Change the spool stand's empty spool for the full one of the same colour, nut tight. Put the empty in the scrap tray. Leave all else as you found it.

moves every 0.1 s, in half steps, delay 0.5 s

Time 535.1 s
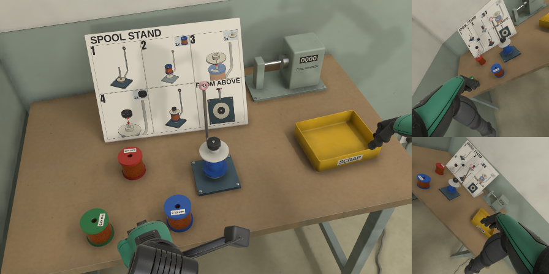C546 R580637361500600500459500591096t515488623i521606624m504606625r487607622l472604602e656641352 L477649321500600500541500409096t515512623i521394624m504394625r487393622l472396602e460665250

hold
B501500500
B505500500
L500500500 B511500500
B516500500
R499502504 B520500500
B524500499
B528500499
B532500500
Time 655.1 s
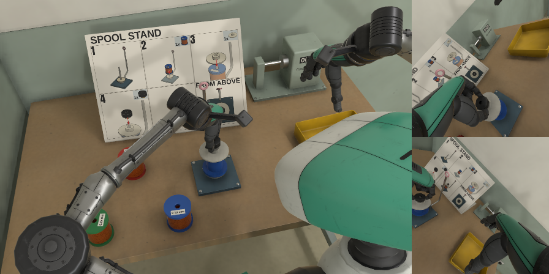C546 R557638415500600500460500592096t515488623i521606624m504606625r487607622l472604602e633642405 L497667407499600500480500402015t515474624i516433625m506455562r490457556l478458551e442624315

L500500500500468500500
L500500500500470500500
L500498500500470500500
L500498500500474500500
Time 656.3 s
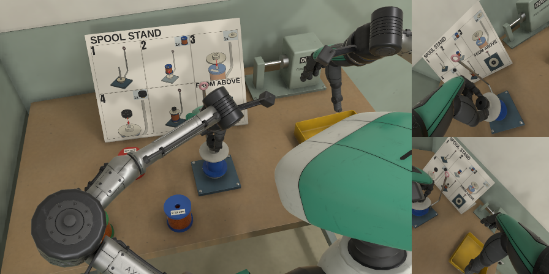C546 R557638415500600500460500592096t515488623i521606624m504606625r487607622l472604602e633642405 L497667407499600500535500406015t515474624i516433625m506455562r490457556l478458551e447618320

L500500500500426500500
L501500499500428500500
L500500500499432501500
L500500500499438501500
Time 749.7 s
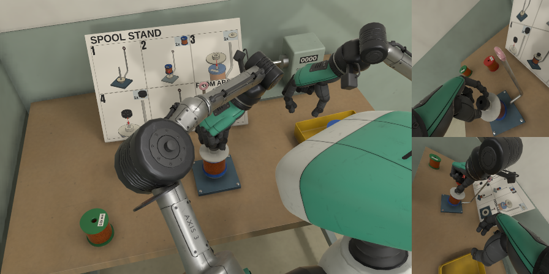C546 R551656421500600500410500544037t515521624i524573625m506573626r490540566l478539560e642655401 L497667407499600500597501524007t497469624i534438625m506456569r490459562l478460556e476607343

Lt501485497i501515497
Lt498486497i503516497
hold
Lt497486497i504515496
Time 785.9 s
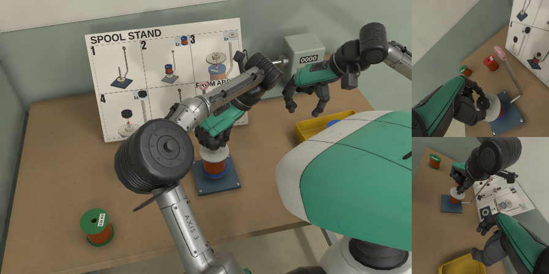C546 R551656421500600500410500544037t515521624i524573625m506573626r490540566l478539560e642655401 L497667407499600500597501524012t507472624i524434626m506456569r490459562l478460556e476607343

Lt498504500i502497500
Lt504507500i495494499
Lt513509500i488492500
Lt517508500i483493500
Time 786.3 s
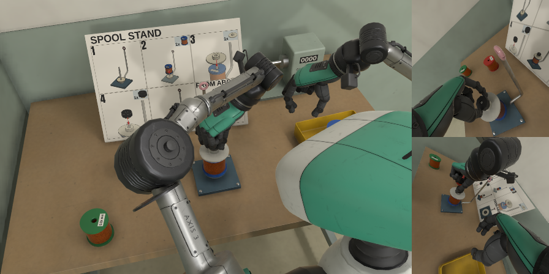C546 R551656421500600500410500544037t515521624i524573625m506573626r490540566l478539560e642655401 L497668407499600500597501524004t500466624i531439626m506456569r490459562l478460556e476607343

Lt515504500i487498500
Lt508496499i493505499
Lt503488498i499512498
Lt501484497i502515497
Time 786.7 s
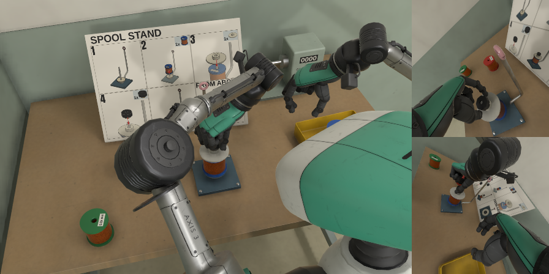C546 R551656421500600500410500544037t515521624i524573625m506573626r490540566l478539560e642655401 L497668407499600500597501524012t500472624i530434625m506456569r490459562l478460556e476607343

Lt497486497i502515497
Li503515497
Lt497486497i504515496
Lt496485497i505515496
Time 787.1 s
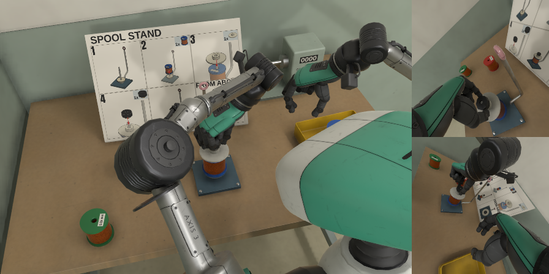C546 R551656421500600500410500544037t515521624i524573625m506573626r490540566l478539560e642655401 L497668407499600500597501524017t517476624i515431625m506456569r490459562l478460556e476607343

Lt495484497i505516496
Lt495482497i504517496
Lt497482497i503517495
Lt500482497i501518495
Lt502483497
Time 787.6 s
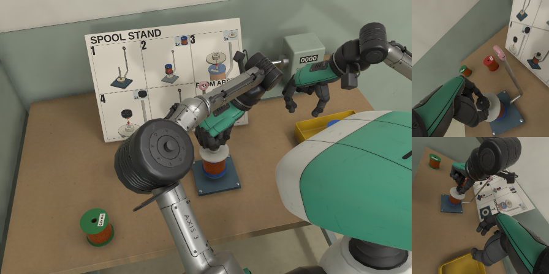C546 R551656421500600500410500544037t515521624i524573625m506573626r490540566l478539560e642655401 L497668407499600500597501524015t514474624i517432626m506456569r490459562l478460556e476607343

Lt496498500i502503500
Lt495501500i503500500
Lt496503500i503499499
Lt502505500i499496499
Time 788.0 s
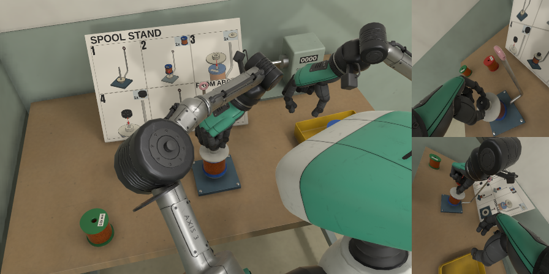C546 R551656421500600500410500544037t515521624i524573625m506573626r490540566l478539560e642655401 L497667407499600500597501524010t505471624i526435626m506456569r490459562l478460556e476607343

Lt510509500i491492500
Lt516509500i484492500
Lt516506500i484495500
Lt511499500i491502500
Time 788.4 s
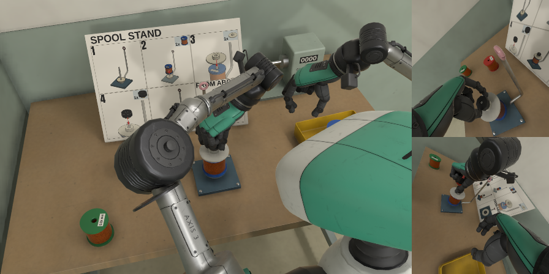C546 R551656421500600500410500544037t515521624i524573625m506573626r490540566l478539560e642655401 L497668407499600500597501524006t498467624i532438626m506456569r490459562l478460556e476607343

Lt505491499i498509499
Lt501485497i501515497
Lt498486497i502515497
Lt497486497
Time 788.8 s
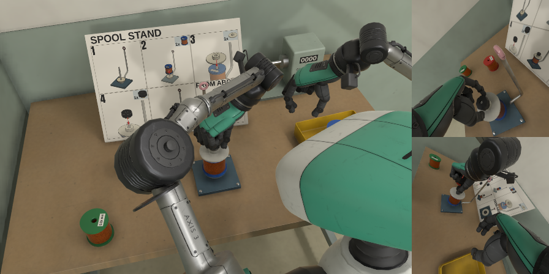C546 R551656421500600500410500544037t515521624i524573625m506573626r490540566l478539560e642655401 L497668407499600500597501524018t507475624i524430625m506456569r490459562l478460556e476607343

Lt497486497i503515497
Lt496485497i504515496
Lt495484497i505516496
Lt495483496i505516495
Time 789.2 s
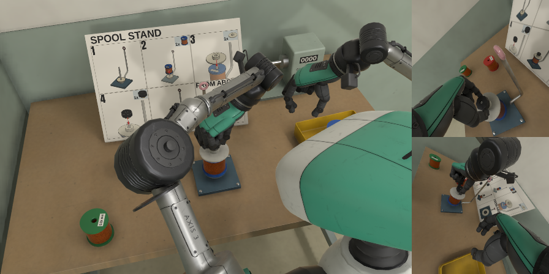C546 R551656421500600500410500544037t515521624i524573625m506573626r490540566l478539560e642655401 L497668407499600500597501524015t516474624i515432625m506456569r490459562l478460556e476607343

Lt497482497i504517496
Lt499482497i502518495
Lt501482498
Lt496496500i503505500
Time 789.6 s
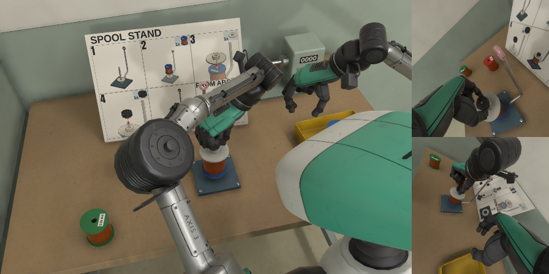C546 R551656421500600500410500544037t515521624i524573625m506573626r490540566l478539560e642655401 L497667407499600500597501524015t513474624i518433626m506456569r490459562l478460556e476607343

Lt495500500i503502500
Lt495502500i504500500
Lt499504500i501497499
Lt506507499i494493499
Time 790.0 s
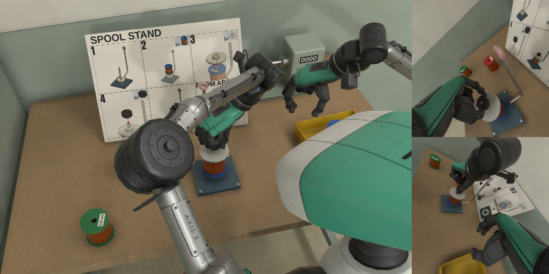C546 R551656421500600500410500544037t515521624i524573625m506573626r490540566l478539560e642655401 L497667407499600500597501524008t503469624i529437626m506456569r490459562l478460556e476607343

Lt514508500i486491500
Lt518507500i483493500
Lt513502500i488499500
Lt507494499i495507499
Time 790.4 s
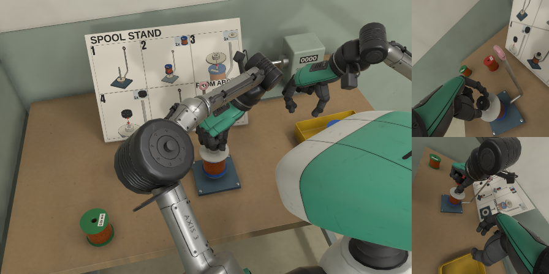C546 R551656421500600500410500544037t515521624i524573625m506573626r490540566l478539560e642655401 L497668407499600500597501524007t497469624i533438626m506456569r490459562l478460556e476607343

Lt502487498i500514498
Lt501485497i502516497
Lt497486497
Li503514496
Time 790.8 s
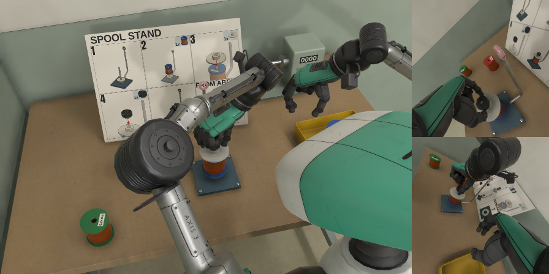C546 R551656421500600500410500544037t515521624i524573625m506573626r490540566l478539560e642655401 L497668407499600500597501524020t513477624i518429626m506456569r490459562l478460556e476607343

Lt496486497i504515496
Lt496485496i505515495
Lt495484497i505516496
Lt496482497i504516496
Lt498481497i503517496
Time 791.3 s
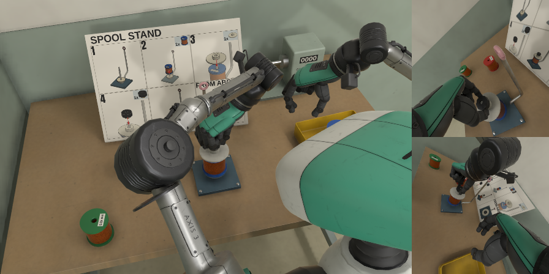C546 R551656421500600500410500544037t515521624i524573625m506573626r490540566l478539560e642655401 L497668407499600500597501524015t516474624i515433626m506456569r490459562l478460556e476607343

Lt500482497i501517495
Lt502483497i498517495
Lt496498500i503503500
Lt495502500i504500500
